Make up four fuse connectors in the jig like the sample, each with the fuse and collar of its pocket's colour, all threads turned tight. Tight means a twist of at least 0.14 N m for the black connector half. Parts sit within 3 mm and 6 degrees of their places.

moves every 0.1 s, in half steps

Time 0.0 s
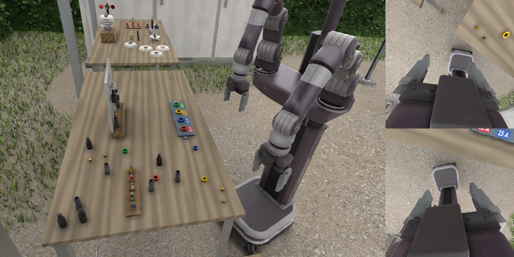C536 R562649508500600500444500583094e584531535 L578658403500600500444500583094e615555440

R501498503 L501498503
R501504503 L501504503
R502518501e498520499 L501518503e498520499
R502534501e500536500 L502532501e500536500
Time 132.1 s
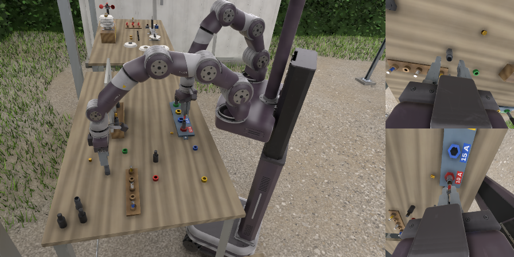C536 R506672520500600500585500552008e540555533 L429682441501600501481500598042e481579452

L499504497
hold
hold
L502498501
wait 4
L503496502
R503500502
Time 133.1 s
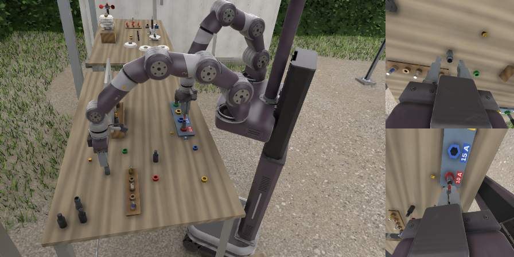C536 R506672520500600500585500552008e540555533 L429683441500600500480500598042e481580451

hold
R503498502
hold
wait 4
R502504504 L507518504
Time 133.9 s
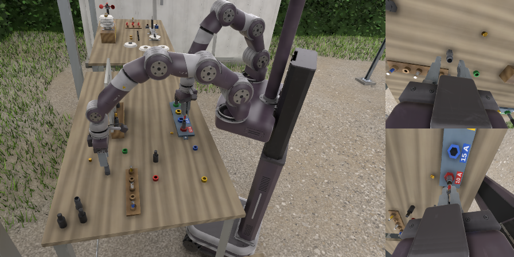C536 R506672520500600500585500552008e540555533 L429683441500600500480500598042e481580452

R501510505 L509540505
R502514504 L507550504
R503516502 L503548502
R503518502 L503532499
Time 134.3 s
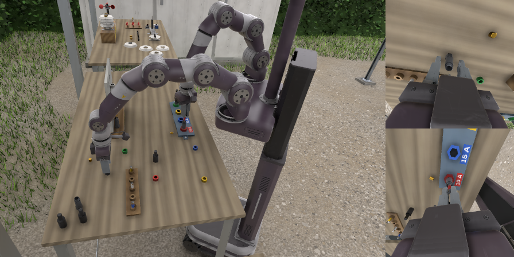C536 R506676521500600500585500552008e538557533 L430694441501600500480500598042e479587451

R502518501 L503512499499500502460
R503518499 L503500502499500502460
R504516500 L503496502500500500472
R503510502
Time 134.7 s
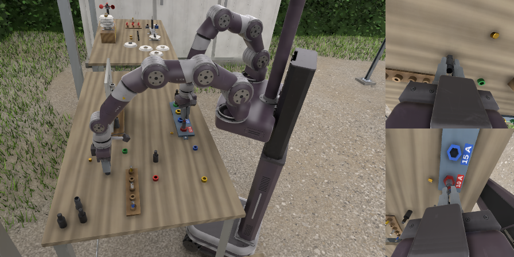C536 R506680521500600500585500552008e536560532 L430695441500600500480500598018e479588451

hold
hold
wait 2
R502502501500500500517 L502478501
L503456502
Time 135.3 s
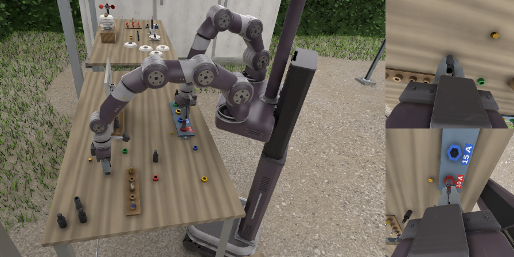C536 R506680521500600500585500552020e536561532 L430693441500600500480500598018e479587451

L508434509500504500500
R503496502500500500521 L518422522500508500500
R496480502 L538430547500510500500
R483466502 L557450572500512500500
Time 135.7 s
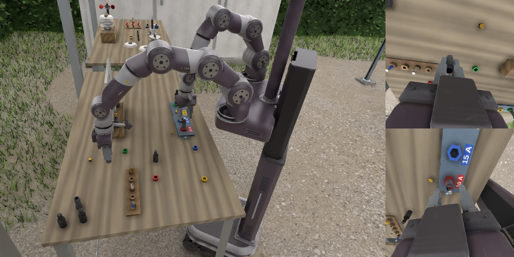C536 R506679521500600500585500552046e536560533 L433679446499600500485500599018e484573455

R456462505 L567472587501512498500
R431464511 L570488591501510498500
R413472526 L569498593501510498500
R411482543 L569502593501510498500
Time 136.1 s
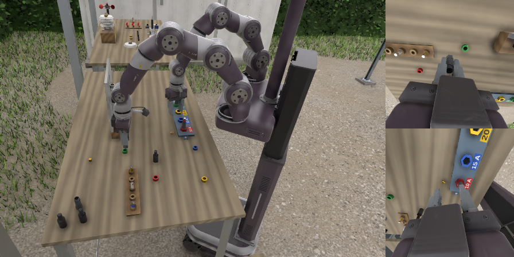C536 R492671523500600500585500552046e533560536 L447676465499600500493500600018e490563466

R429488570 L571502594501510498500
R459490594 L573500593501512498500
R494490607 L575498594501512498500
R520490609 L575500594501510498500
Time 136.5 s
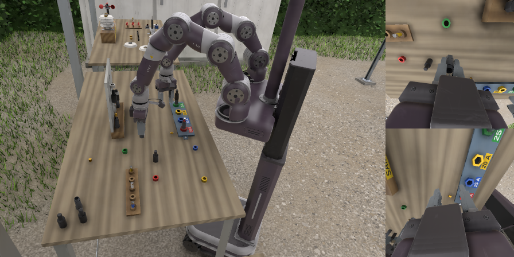C536 R482669541501600500585500552046e529561547 L462676484499600499501501600018e497558478

R538490605 L573502593503510499500
R549492602 L572502595503510499500
R556492599 L571500594501510498500
R563492599 L573500593501510498500
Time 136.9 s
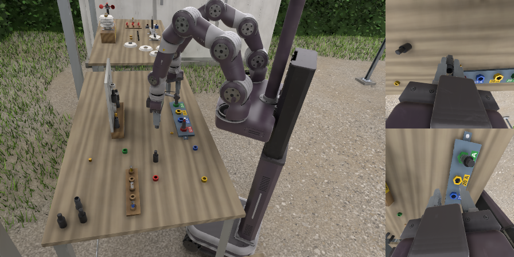C536 R491668564500600500585501552046e534556559 L476676504500600499508501600018e504556491

R567492596 L571502594503512499500
R569492593 L573502593503512499500
R571492589 L573504593501510498500
R572494588501500498500 L570508591501510498500
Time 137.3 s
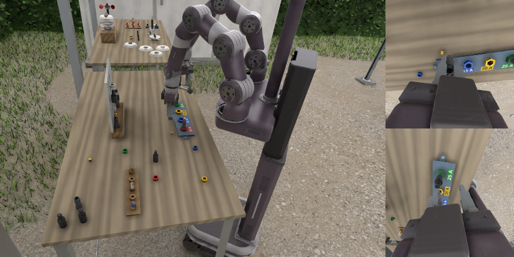C536 R504666584499600500585501552046e542552570 L491677524499600499516501599018e513556504

R564498576 L564516581503510499500
R555502562 L553522568503510499500
R541506542 L538528547503512499500
R527508525 L522530529501512498500
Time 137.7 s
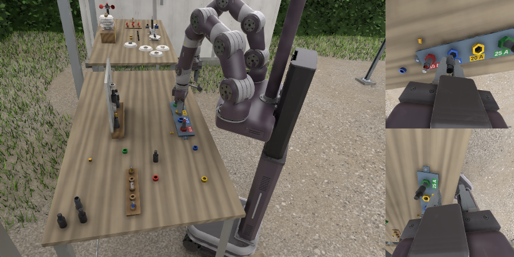C536 R515667598500600499585501552046e548551579 L502682538499600499524501597018e519561514

R515506511 L509524512501510498500
R506504501 L503514502503508499500
L501506498502506501500
hold
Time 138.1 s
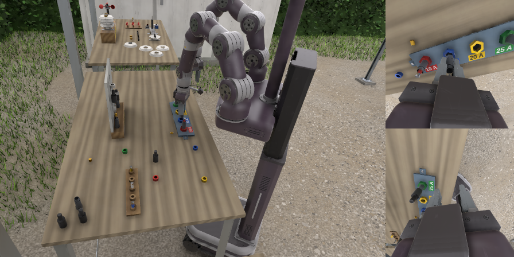C536 R517668600500600500585500552046e548551580 L503685540500600500530500595018e519564517

R503498499
hold
hold
hold
hold
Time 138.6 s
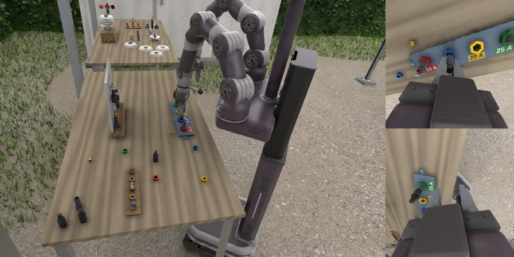C536 R517668600500600500585500552046e548551580 L503685540500600500530500595018e519564517

hold
R500498496 L502500497
R500498493 L501500494
hold
hold
